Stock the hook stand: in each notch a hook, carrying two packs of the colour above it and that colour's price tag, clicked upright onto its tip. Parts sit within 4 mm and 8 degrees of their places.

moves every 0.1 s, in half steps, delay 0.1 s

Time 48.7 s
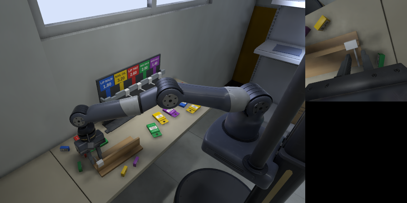C536 R443676374513598486427500432027e517596394

R503508500
R503502500
hold
hold
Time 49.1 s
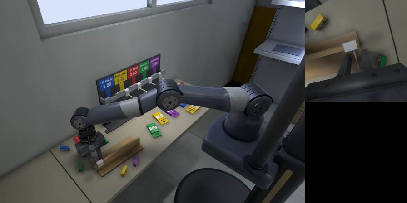C536 R443678374513598486427500432027e516598394

hold
R502498501500500500472
hold
hold
hold
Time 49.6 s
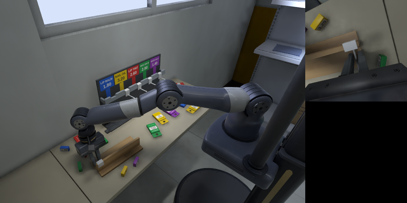C536 R443678374514598486427501432009e516598394

hold
hold
R503488500
R503474500
R504454501
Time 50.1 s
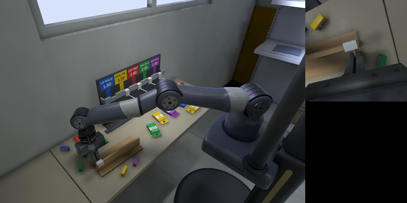C536 R443677374514598486427501432003e516598394

R503436502500502500500
R508424512504520498500
R516420531511548493500
R524426544515570491500
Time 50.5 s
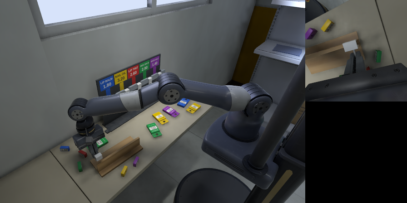C536 R443665375513598487423502436003e518589394

R526438551518580494500
R526444554518586497500
R525452556517588498500
R525456556516590500500
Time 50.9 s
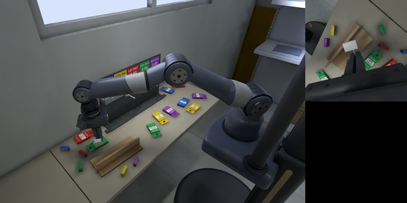C536 R448651385511599492401510490003e524572399

R525460556514588501500
R524460557513590503500
R524464557512590504500
R522466556509588507500
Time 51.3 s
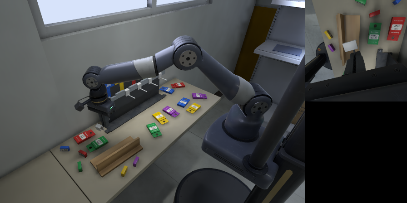C536 R453642398506600497417507556003e531559403

R522466559510588510500
R522470559510588510500
R521472560506590512500
R518474561504590514500
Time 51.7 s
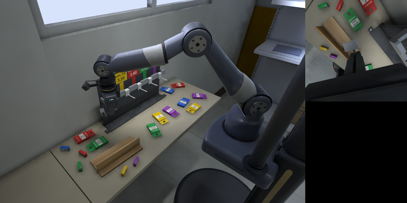C536 R457636410499600503469497595003e538549408

R518476561503588515500
R515482561502586517500
R511486560502578517500
R505494552502564514500
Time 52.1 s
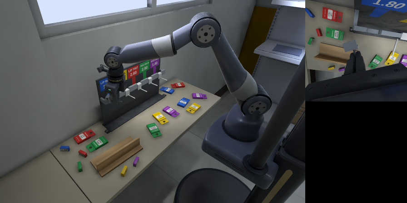C536 R461631424491599509536495593003e545542412

R500502541500544510500
R497506526498524506500
R497504513500510503500
R499502504
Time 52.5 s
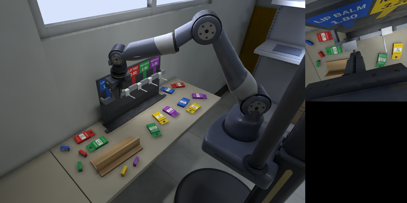C536 R461631433487598512566499575003e546542415

hold
hold
hold
R502510501499500502500
R502522501
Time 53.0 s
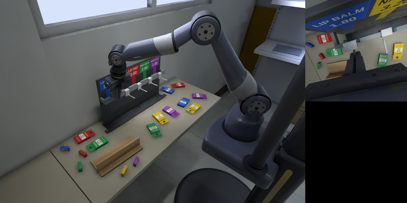C536 R460632433487598513567499574003e546542415

R502526501
R502524501
R503522500
R503520500
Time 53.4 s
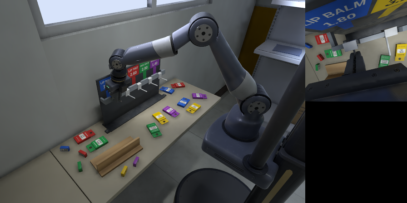C536 R460637433486598513567500574003e544544415

R503518500
R503520500
R504514498
R503506500
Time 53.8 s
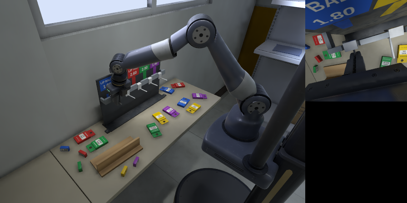C536 R460642434486598513567500574003e542545416

R504502501
hold
hold
hold
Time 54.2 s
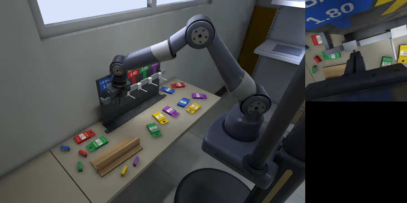C536 R460643434486598513567500574003e542546416

R504498498500500500540
R504498498500500500540
R503498500502500501540
R502496501502500501540
R503498500500500500540
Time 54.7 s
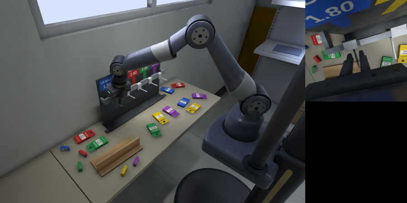C536 R460643434486598513567499574023e542546416

R503498500500500500532
hold
hold
hold
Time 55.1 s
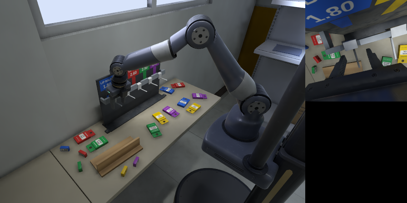C536 R460643433486598513567499574059e542546416

hold
R504492498
R511480493
R519464495500498500500
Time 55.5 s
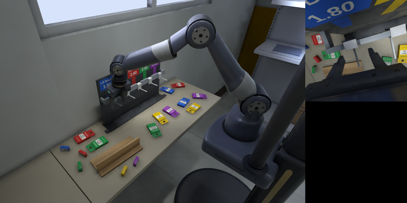C536 R460642433486598513567499574064e542545415

R531452506500496497500
R553452524499490494500
R584464542500484490500
R606480553500482487500
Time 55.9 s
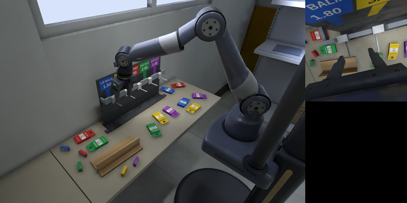C536 R469633436488599513563497578064e549539416

R614494562500482487500
R610506564499484489500
R609514569497488488500
R606520572497492488500
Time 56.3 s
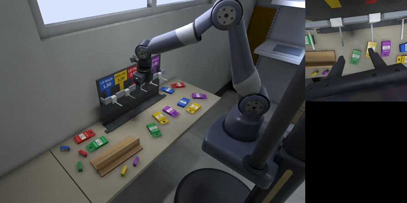C536 R493633450496599511552493585064e563531420

R602524574496494489500
R599528578496498489500
R595530580495500491500
R592536583493502492500
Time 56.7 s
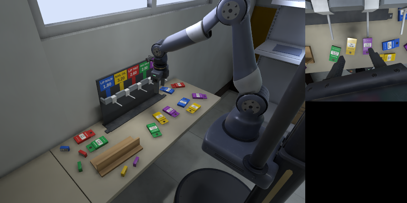C536 R515639466503600507548492587064e570529426

R586538584493504492500
R581540590493504492500
R575542593494504495500
R565546595495506496500
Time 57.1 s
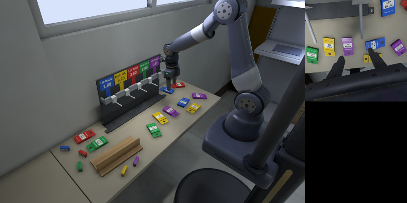C536 R533647485508600501550495587064e573532438

R557550599494506498500
R543552600494504498500
R528558606496502499500
R501560605497500500500
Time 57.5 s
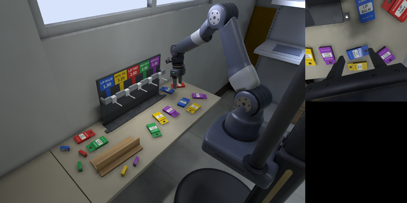C536 R544658507510599495553499585064e573541456

R473560601
R454550581
R448538556
R453524534502498501500
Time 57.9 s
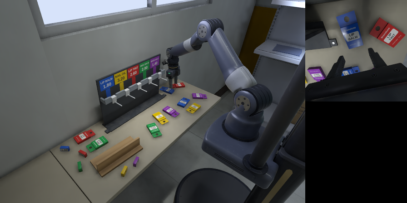C536 R538671527510599494553500585064e568559472

R468514518
R481506508
hold
R497498500
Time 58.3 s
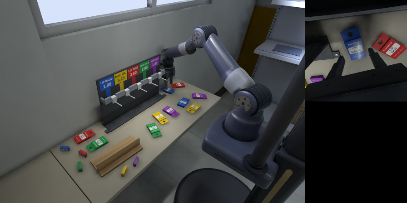C536 R532674531510599494552500586064e564568475

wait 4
R501500498
hold
hold
R501498498
hold
R501500498
R501514498
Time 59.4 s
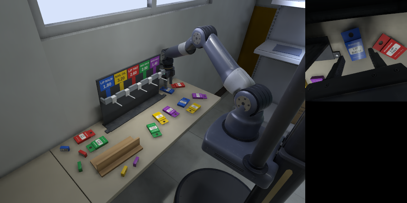C536 R531674531510599494552500585064e563568475

R501530498
R500538500
R500538500
R501530498
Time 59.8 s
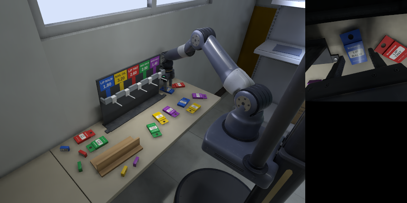C536 R531679531510599494552500585064e562572476

R501514498
R501504498
hold
hold
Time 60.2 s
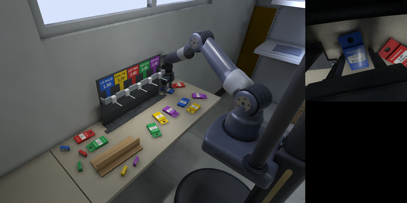C536 R531684531510599494552500585064e562574477

R501498498500502500483
hold
hold
hold
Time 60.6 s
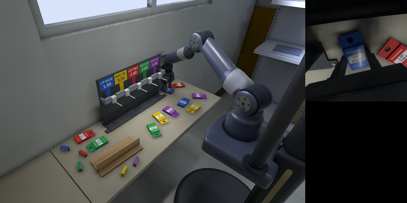C536 R531684531510599494553500585049e562574477

R500492500500500500496
R500482500
R508478493502500501500
R521484483500502503500
